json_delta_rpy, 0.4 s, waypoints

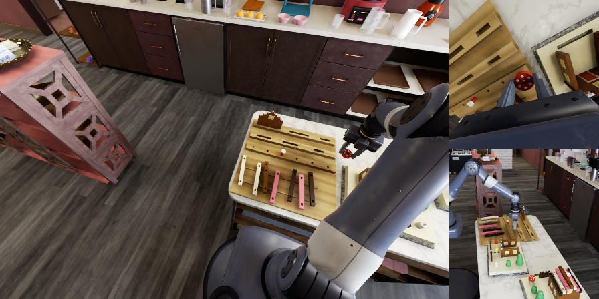R 573 -143 140, 0 0 -100, -20 -98 0, 38. Base. Camera 8 179 752, 53 21 -82, 37 -93 0

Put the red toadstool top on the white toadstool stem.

{"arm": {"position": {"x": -70.7, "y": -134.1, "z": 30.7}, "rotation": {"roll": 0.0, "pitch": 0.1, "yaw": -8.2}, "grip": 0.33}, "base": {"forward": -0.1, "left": -0.1, "turn_left": 0.0}}
